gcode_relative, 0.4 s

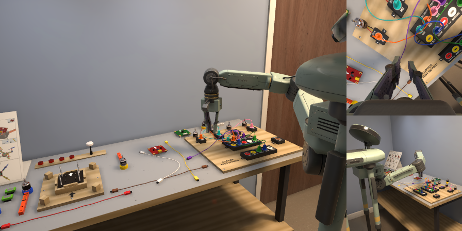R 722 81 125, 2 -3 -100, -80 -60 0, 19. Base. Camera -175 632 539, 88 -35 -31, -39 -92 -5

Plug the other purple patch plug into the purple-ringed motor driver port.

G91 G1 X-4.5 Y75.0 Z-53.0 A1.3 B0.8 C-19.6 S19.1
